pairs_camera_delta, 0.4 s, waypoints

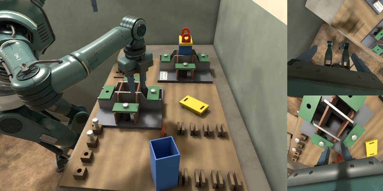R -21 -30 708, 4 80 60, 77 -41 49, 36. L -236 -428 961, 5 80 60, 26 57 -78, 110. Base. Camera 549, -5 -80 -60

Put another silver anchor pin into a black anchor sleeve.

R: position x=-97 y=+54 z=-63 rotation rx=-1.6 ry=-22.0 rz=-16.4 | L: position x=+0 y=+0 z=+0 rotation rx=-0.1 ry=-0.5 rz=-0.3 | base forward=-1 left=+0 turn_left=+0.0
